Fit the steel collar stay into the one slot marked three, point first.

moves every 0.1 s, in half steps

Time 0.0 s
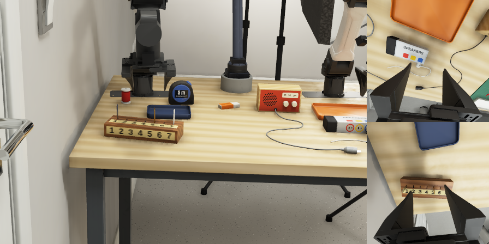C519 R481615617501600502600499509075 L628617630499600500600501509075

R500500500500500500460
R497502500501492502460
R492504499504478505460
R480508500506464508479
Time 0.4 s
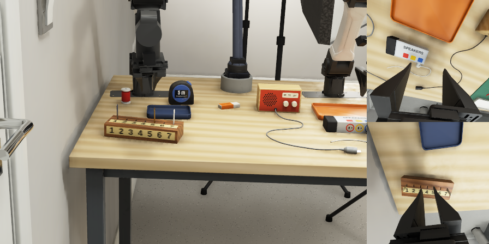C519 R480615617500600503598500517022 L628617630499600500600501509075

R475514503509452508500
R472510499506444508500
R468502494502442509500
R467502492500442510500
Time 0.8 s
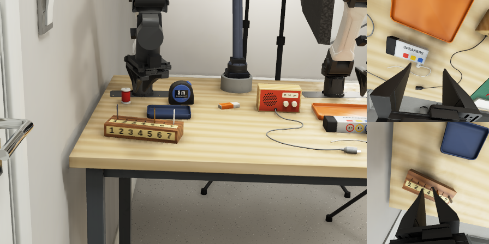C519 R475615616495600503588503546022 L628617630499600500600501509075

R470502493500442510500
R471498494499440508500
R472494496497442510500
R469492495497442510500
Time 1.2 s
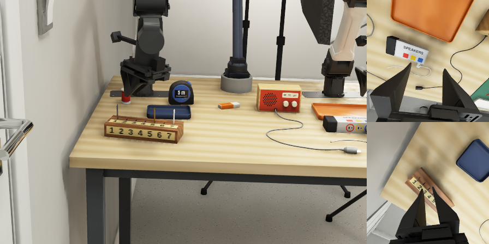C519 R469617615488599502561506579022 L628617630499600500600501509075

R464494492497444510500
R463496490499446508500
R467498492500450510500
R469496495499460508500
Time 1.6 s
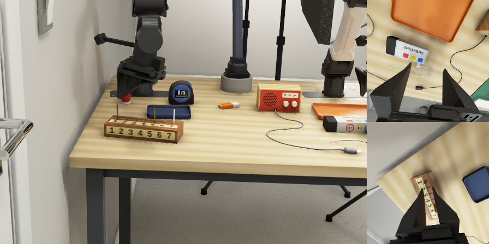C519 R463618614483599498529507595022 L628617630499600500600501509075

R476496498498470507500
R482494499498482504500
R489494498
hold
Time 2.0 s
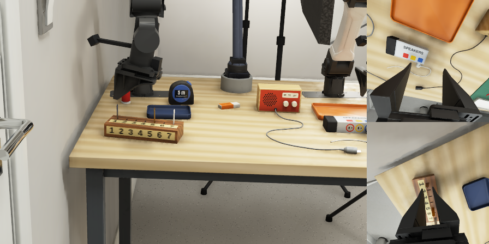C519 R462618614482598497519507598022 L628617630499600500600501509075

hold
R498500497495498504500
R500510497495496504500
R499530498500496503500
R499544498
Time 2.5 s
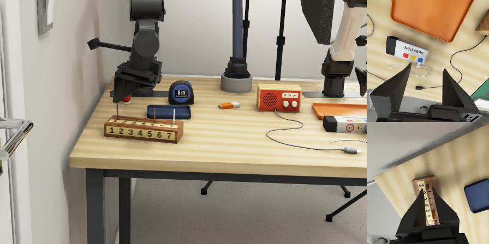C519 R462621613482598496518507598022 L628617630499600500600501509075

R500546497502496503500
R499542498
R499534498
R498526501502498503478
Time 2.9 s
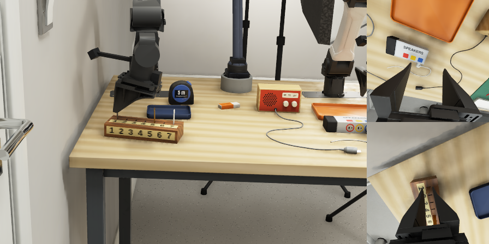C519 R462627613481598496517508598022 L628617630499600500600501509075

R492520503502500503500
R488516504
R490514503504500502500
hold
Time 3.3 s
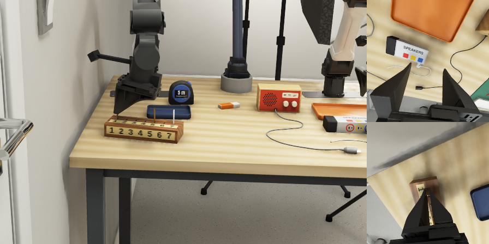C519 R461628613481598496518508598008 L628617630499600500600501509075

hold
hold
hold
R490488500500500503500
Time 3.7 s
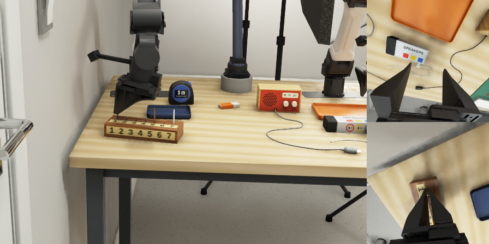C519 R461628613481598496518508598008 L628617630499600500600501509075

R492464499498500501500
R492444496
R496432495496500501500
R514444495497500500500
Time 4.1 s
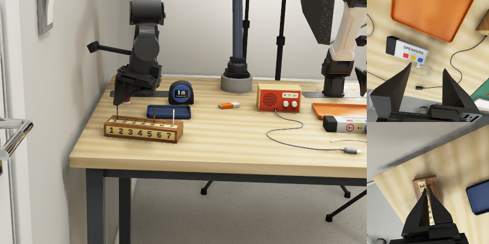C519 R461622613481598497518506598008 L628617630499600500600501509075

R535464497500500497500
R552480494
R562496489500500497500
R555512484500500497500
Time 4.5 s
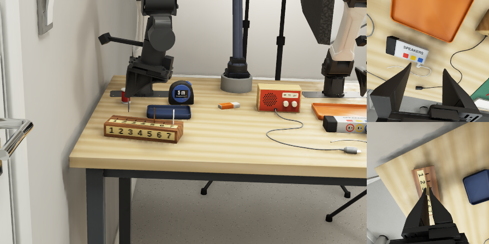C519 R471617611482598495518508598008 L628617630499600500600501509075

R543522484500500497500
R527526493503500498500
R515526504504502499500
R508520504
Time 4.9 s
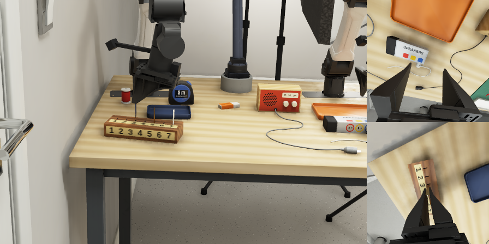C519 R474621610482598497518507598008 L628617630499600500600501509075

hold
R505514504
hold
hold
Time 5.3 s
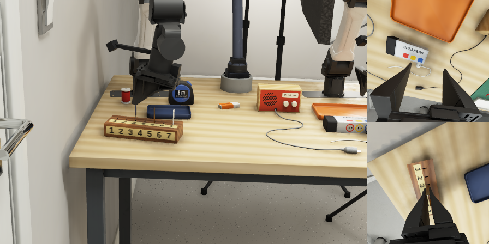C519 R474621611482598497518506598008 L628617630499600500600501509075

hold
R504514502504500499500
R503518500506500501500
R503520500506500501500
R503518500504500499500
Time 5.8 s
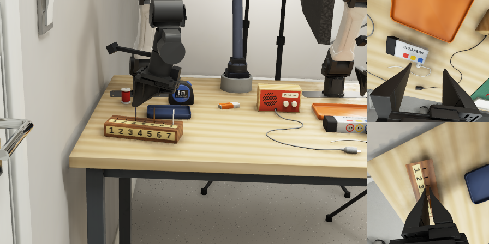C519 R474623611482598499519504598008 L628617630499600500600501509075

R507516502
R510516503505500496500
R509516506
R512516503505500494500
hold
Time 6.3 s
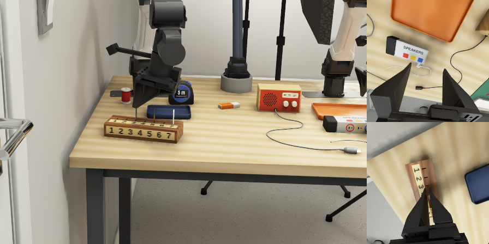C519 R474623611483598500518504598008 L628617630499600500600501509075

R512514503
R512514503
hold
R510514503504500495500
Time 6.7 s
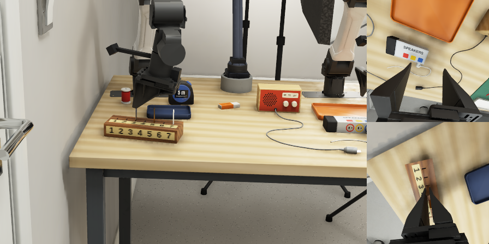C519 R474623611483598500518504598008 L628617630499600500600501509075

R503508500499498498500
R499506498493498500500
R499510498493498500500
R500510500
